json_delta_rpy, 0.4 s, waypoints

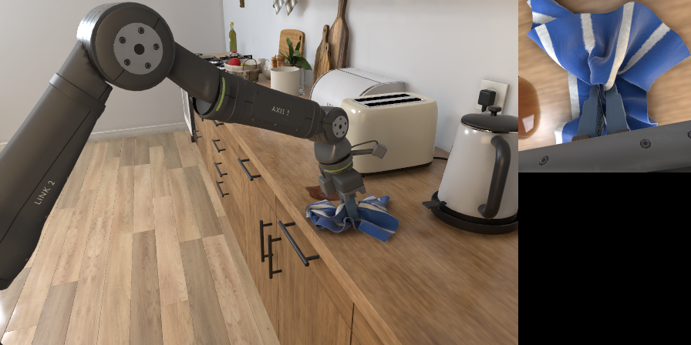R 720 212 918, 31 0 -95, 0 -100 0, 6. Camera 333 -446 1356, 24 88 -41, 96 -28 -4

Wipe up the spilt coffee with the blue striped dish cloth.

{"arm": {"position": {"x": -17.4, "y": 80.5, "z": -2.1}, "rotation": {"roll": 0.0, "pitch": 0.4, "yaw": 0.0}, "grip": 0.05}}
